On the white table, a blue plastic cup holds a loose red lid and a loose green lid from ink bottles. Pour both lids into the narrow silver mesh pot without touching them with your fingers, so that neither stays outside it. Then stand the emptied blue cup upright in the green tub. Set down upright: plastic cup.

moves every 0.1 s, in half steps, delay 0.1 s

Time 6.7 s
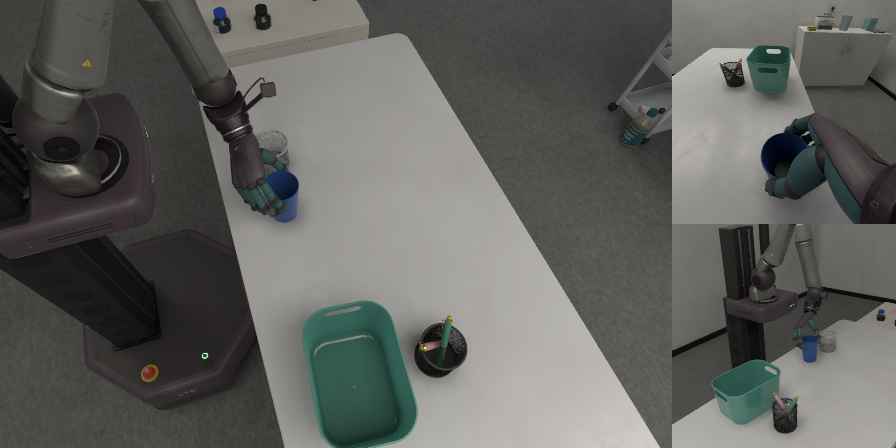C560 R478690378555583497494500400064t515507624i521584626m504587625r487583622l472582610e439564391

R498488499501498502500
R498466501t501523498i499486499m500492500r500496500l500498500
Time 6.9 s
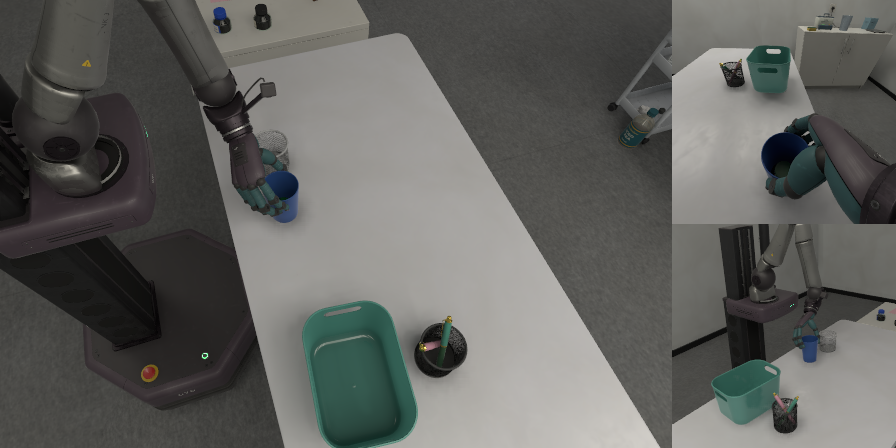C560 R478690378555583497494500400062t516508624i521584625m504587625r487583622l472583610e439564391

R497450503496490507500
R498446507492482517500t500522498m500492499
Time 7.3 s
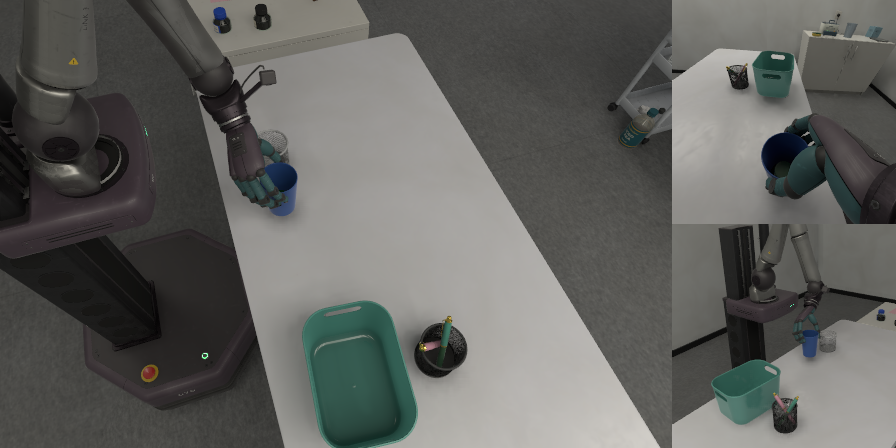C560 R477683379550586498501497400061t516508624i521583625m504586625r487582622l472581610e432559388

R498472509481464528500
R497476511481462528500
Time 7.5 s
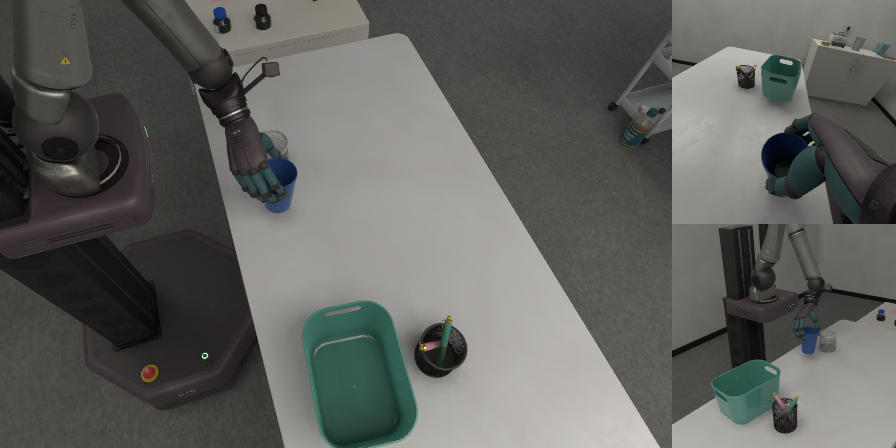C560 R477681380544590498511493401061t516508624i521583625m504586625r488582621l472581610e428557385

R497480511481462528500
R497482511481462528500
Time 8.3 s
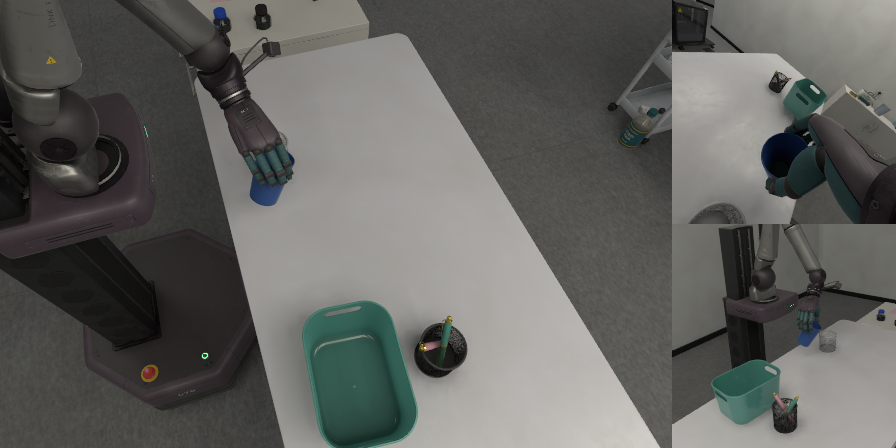C560 R475676384517598491552483416061t516508624i521583625m504586625r488582621l472581610e419553381

R491490519480460526500t499523497
R490492522480460526500
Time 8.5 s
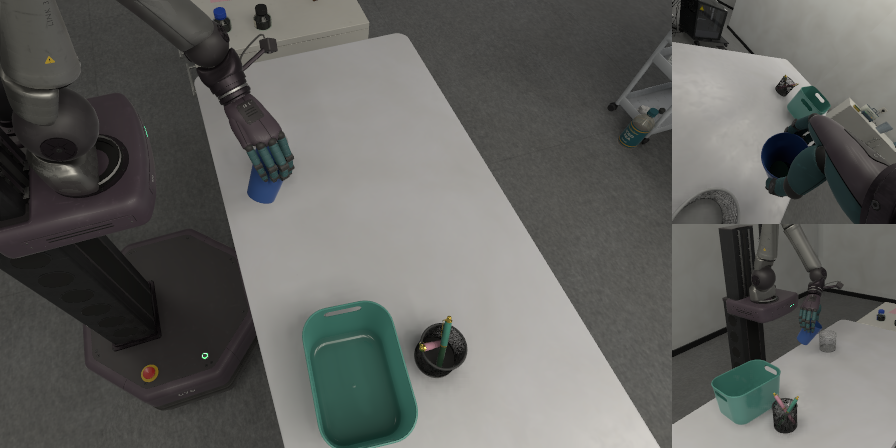C560 R474675386510599486564483425061t516508624i521583625m504586625r488582621l472581610e418553380

R490492524480460526500
R488494524480460526500
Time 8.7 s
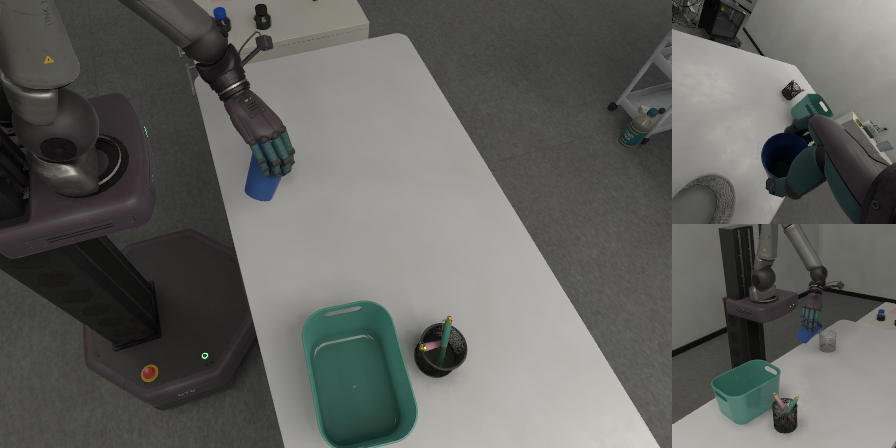C560 R473674387505598481573484434061t515508624i521583625m504586625r488582621l472581610e417552380

R488494524483462528500
R486494525483462528500
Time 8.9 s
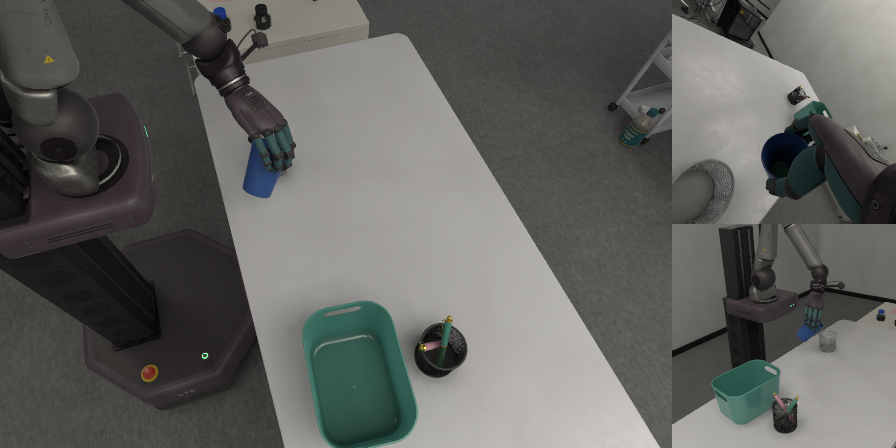C560 R472674389500597476581486443061t515508624i521583625m504586625r488582621l472581610e417552380

R486496525483462530500
R484496525483462530500
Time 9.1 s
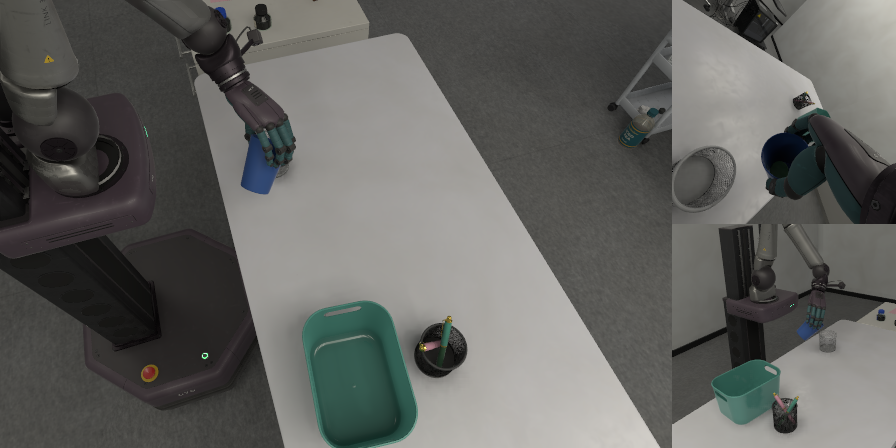C560 R471674391495596471588491453061t515508624i521583625m504586625r488582621l472581610e416552380

R484496525483462530500
R482496526483464530500
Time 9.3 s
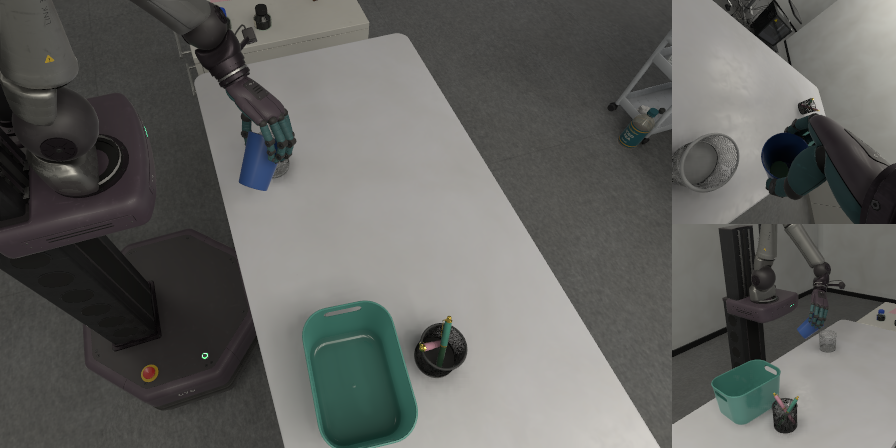C560 R470673393490594466593496463061t515508624i521583625m504586625r488582621l472581610e416552380

R480496526485470527500
R477496527488476522500
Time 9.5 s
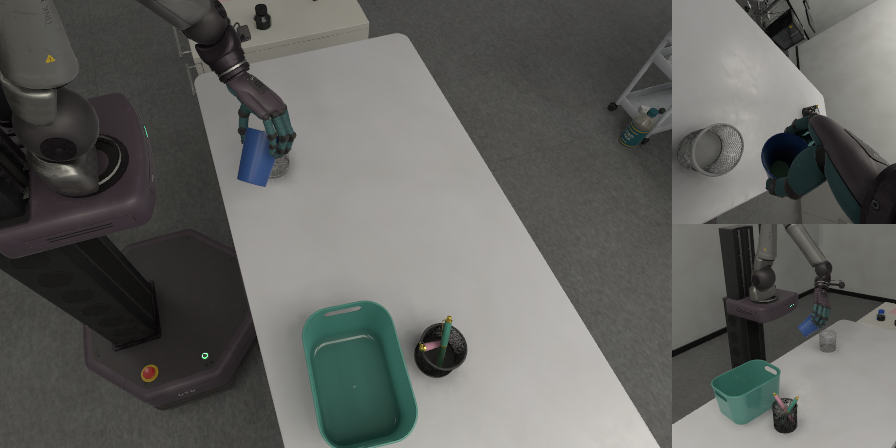C560 R468673395486591460596502472061t515508624i521583625m504586625r488582621l472581610e416552380

R479496522492484515500
R485496515
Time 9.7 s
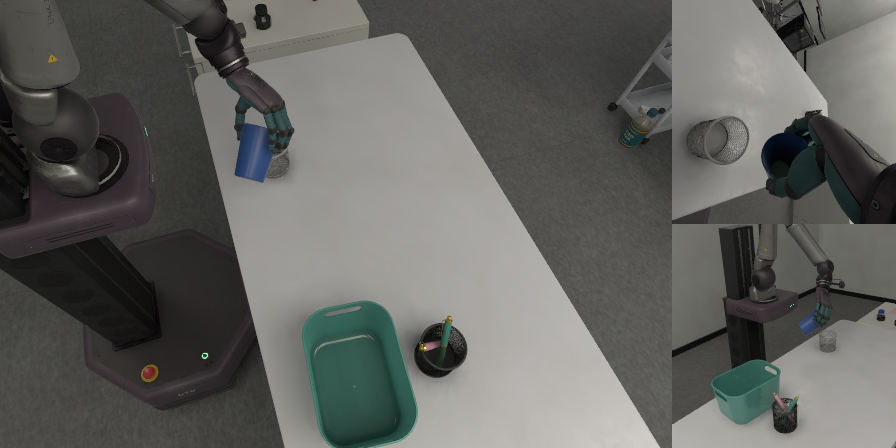C560 R466673397484588456597507478061t515508624i521583625m504586625r488582621l472581610e417552380

hold
hold
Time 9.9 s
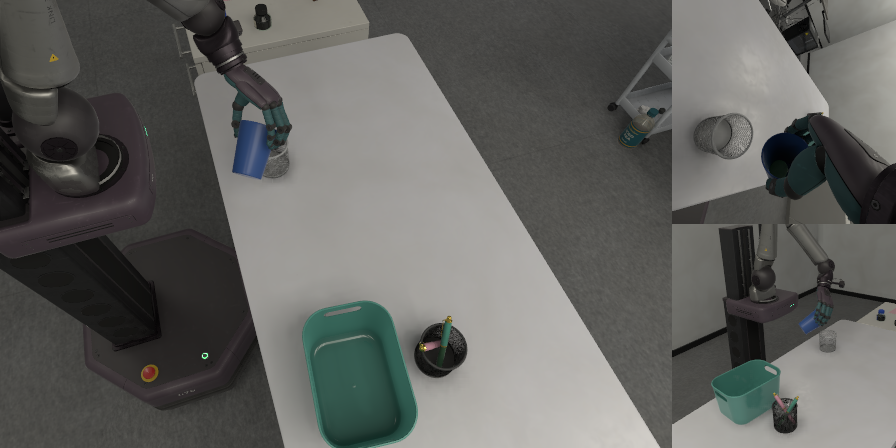C560 R465672398483588455598509480061t515508624i521583625m504586625r488582621l472581610e417552380

hold
R500504500494498502500
R502510501487494504500
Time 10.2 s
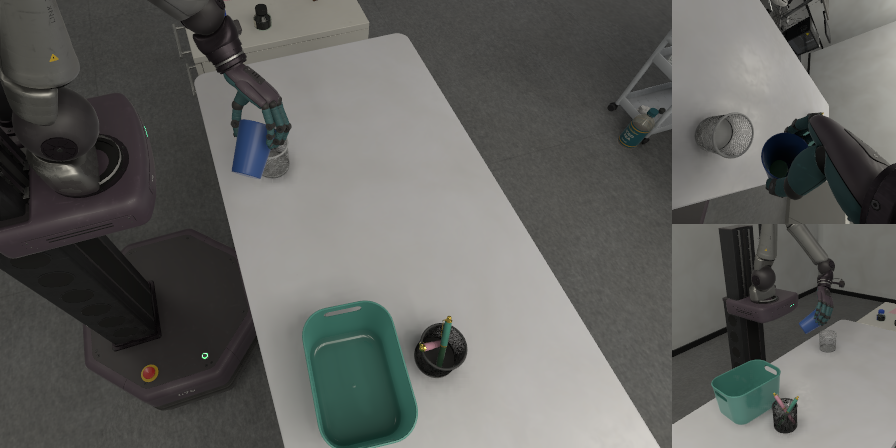C560 R465672398483587455598509481061t515508624i521583625m504586625r488582621l472581610e417552380

R503518503477490507500
R505526505469486509500
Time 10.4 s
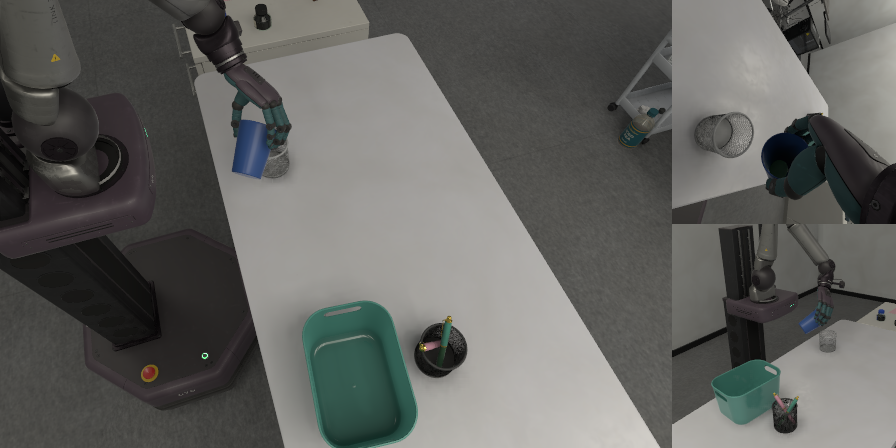C560 R465673399483586452598509481061t515508624i521583625m504586625r488582621l472581610e419553381

R506530507463482510500
R504532507460482511500
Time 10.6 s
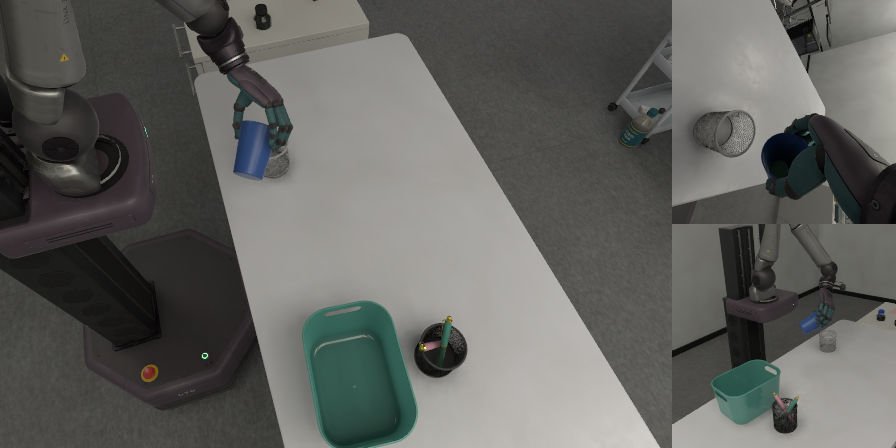C560 R466674399482582445598510484061t515508624i521583625m504586625r488582621l472581610e423555384

R505530509457482510500
R503528510458482506500
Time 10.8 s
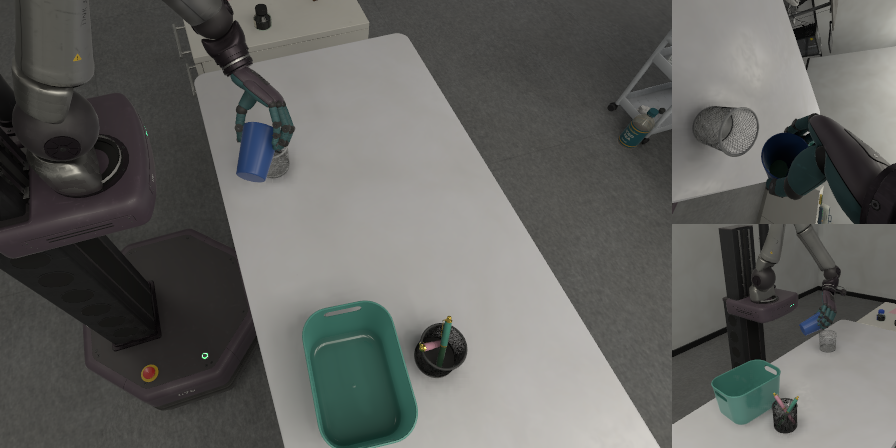C560 R466677399483575436599512488061t515508624i521583625m504586625r488582621l472581610e430558389

R503524512460484505500
R503520510463486502500
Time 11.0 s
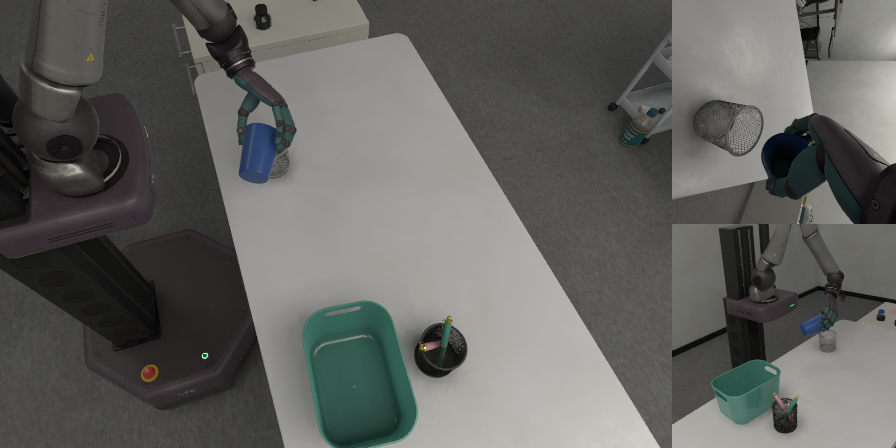C560 R467679400484566427599513491061t515508624i521583625m504586625r488582621l472581610e435562395

R503514510465488502500
R502510508469488500500t498523498i500487499m501493499r500496500
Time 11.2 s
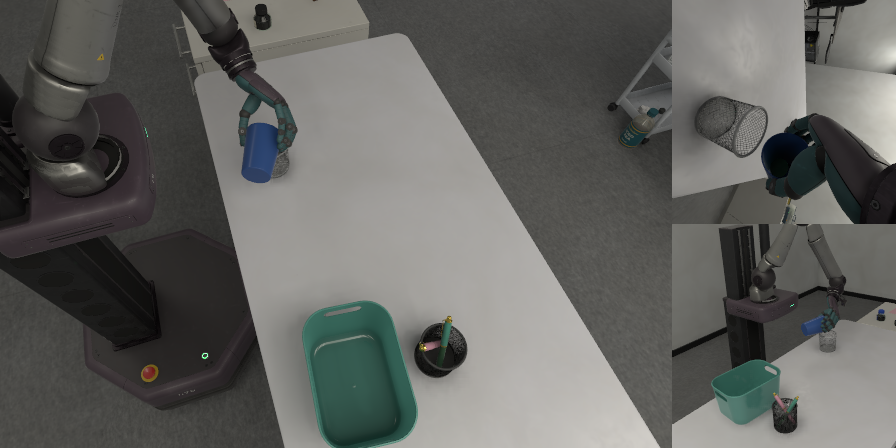C560 R467680400487558419599513494061t515508624i521583625m504586625r488582621l472581610e439567400

R500506508471490502500
R500504506471490502500
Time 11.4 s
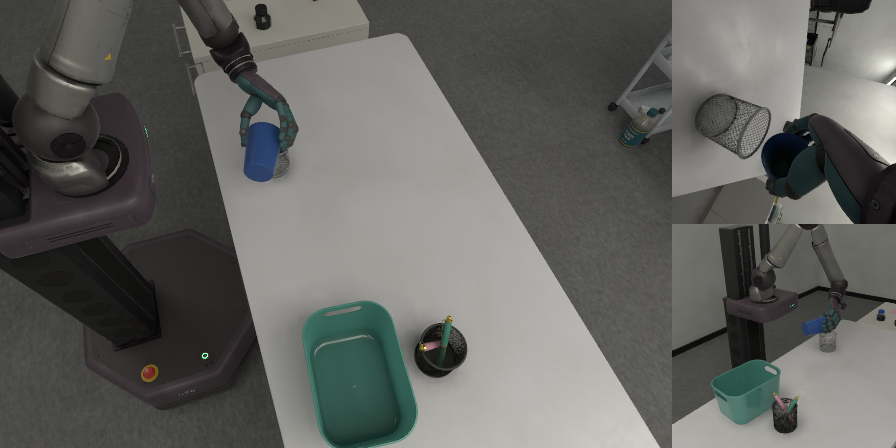C560 R468681401490550414599513496061t515508624i521583625m504586625r488582621l472581610e441570404

R500504508471490500500
R500502508471490500500
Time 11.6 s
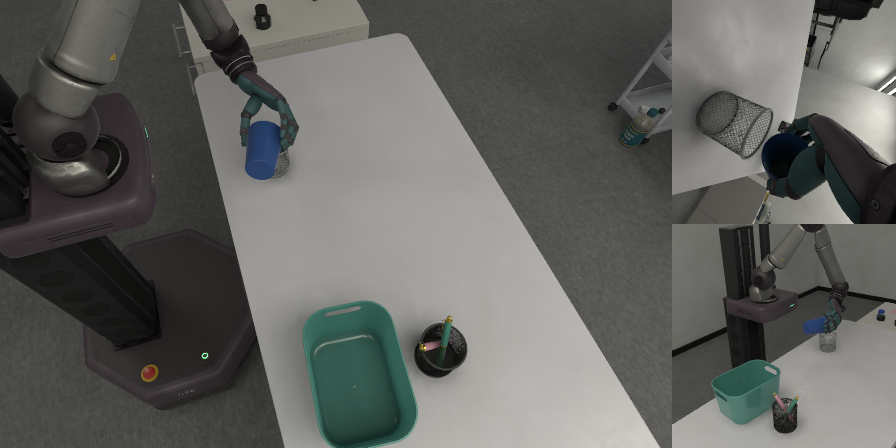C560 R468681402492543410599513497061t514508624i521583625m504586625r487582622l472581610e443573408

R500502508471490500500
R500502506471490500500
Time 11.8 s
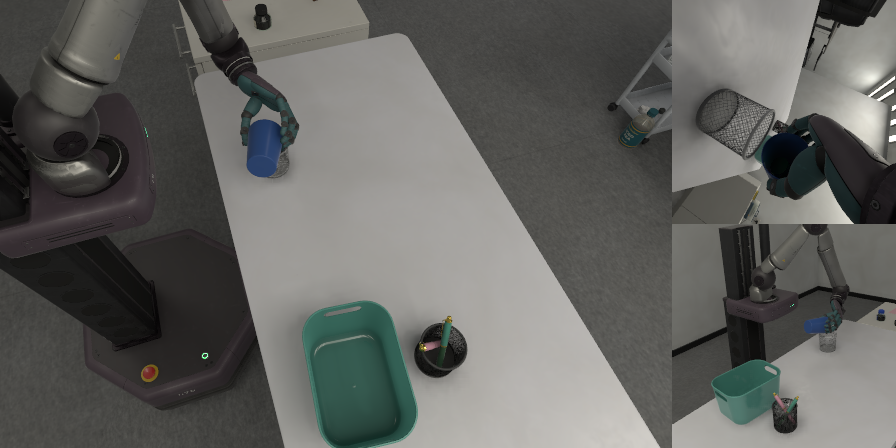C560 R468681402494536407599513499061t514508624i521583625m505586625r487582622l472581610e443576412

R500502506472490497500t501523498r500496500
R500502508472490497500
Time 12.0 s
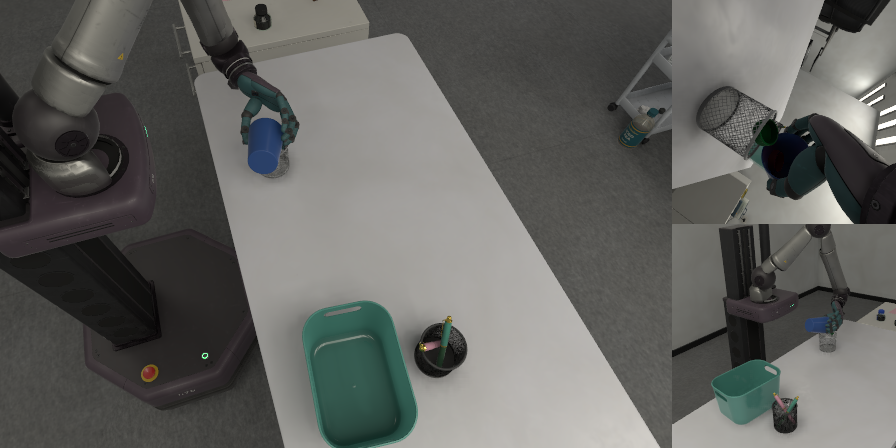C560 R468681403496530405599513500061t514508624i521583625m505586625r487582622l472581610e444579415

R498500507477492498500
R499500504479492500500
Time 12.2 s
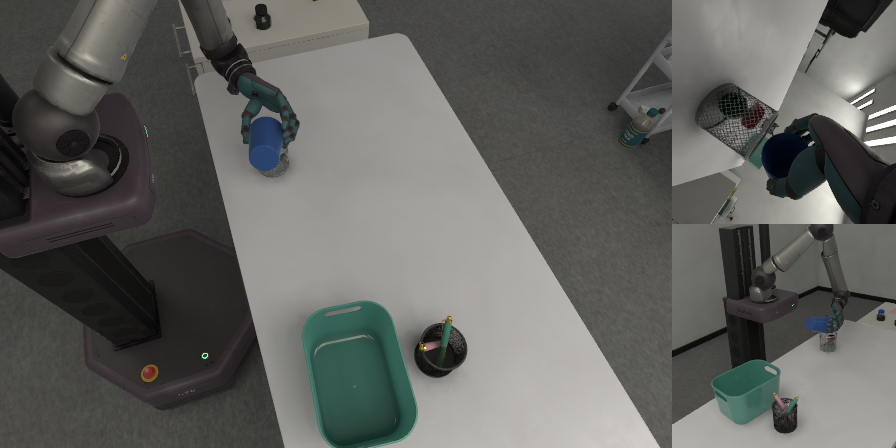C560 R468681404500521402599513503061t514508624i521583625m505586625r487582622l472581610e444582419

R499500502
hold
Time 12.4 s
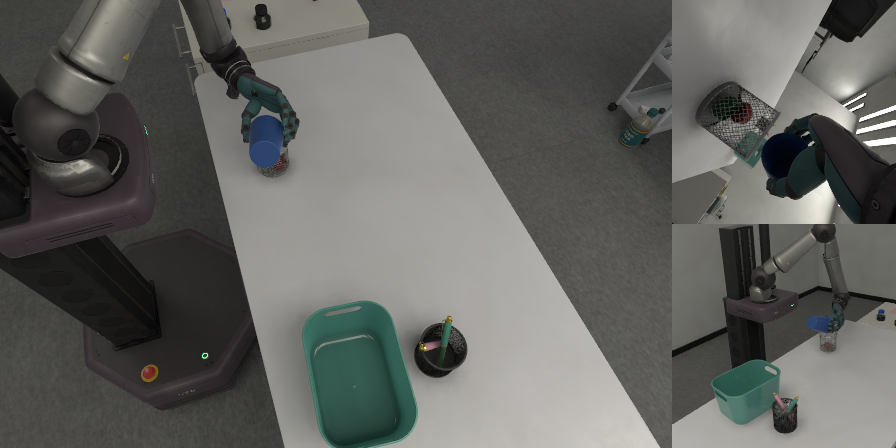C560 R468681404502514401599513504061t514508624i521583625m505586625r487582622l472581610e444585421

R498500499498500499500
hold
